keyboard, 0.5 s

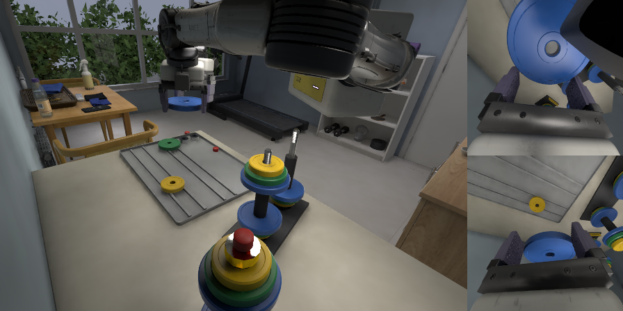R -106 183 688, -4 99 -13, 96 0 -29, 84. L -114 181 584, -2 99 14, 99 1 12, 83. Base. Camera 479, 3 48 88, 100 -6 0

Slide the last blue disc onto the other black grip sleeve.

R> x6 L> x3 B -63 -34 10.9
